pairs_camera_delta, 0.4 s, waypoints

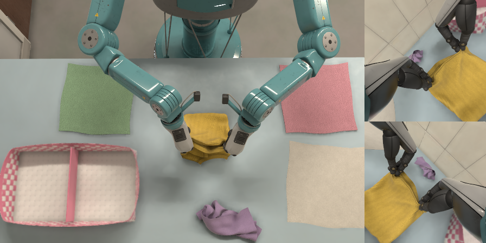R 15 60 1177, 10 9 99, 24 96 -11, 0, tips 13 42 125, 21 49 125, 2 48 124. L 148 68 1181, -9 9 99, 26 -96 11, 0, tips 16 -44 125, 23 -55 127, 5 -39 121. Base. Camera 2042, 0 -23 -97

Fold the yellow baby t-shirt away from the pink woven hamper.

R: position x=+0 y=-5 z=-5 rotation rx=+0.2 ry=+0.0 rz=+0.0 thumb thumb_x=+6 thumb_y=+33 thumb_z=-16 index index_x=-2 index_y=-21 index_z=-11 middle middle_x=+3 middle_y=-8 middle_z=-5 | L: position x=+2 y=-8 z=-8 rotation rx=+0.9 ry=+0.4 rz=-0.9 thumb thumb_x=+3 thumb_y=-34 thumb_z=-17 index index_x=-5 index_y=+26 index_z=-12 middle middle_x=+0 middle_y=+2 middle_z=-2 | base forward=+0 left=+0 turn_left=+0.0
